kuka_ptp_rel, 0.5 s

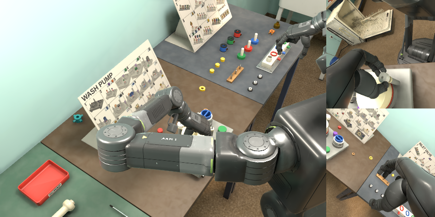R joints 59 64 -38 117 85 -80 6, 420 -249 1143, 0 0 -100, 76 65 0, 62, tips 15 9 124, 24 85 126, 6 85 125, -10 40 66, -22 39 60. L joints 82 60 -102 113 116 -63 -78, 305 190 958, -1 2 -100, 49 87 1, 18, tips 15 -29 124, 23 -62 125, 6 -61 125, -10 -43 56, -22 -42 51. Torso joints 389. Base. Camera -332 608 1927, 63 -28 -72, -41 -91 1

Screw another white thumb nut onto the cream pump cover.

R: PTP_REL {A1 -0.03, A2 0.05, A3 0.02, A4 0.02, A5 0.02, A6 0.04, A7 -0.02}
L: PTP_REL {A1 -0.09, A2 -0.07, A3 -0.01, A4 0.17, A5 -0.17, A6 0.17, A7 0.21}
L: GRIP(2.7)
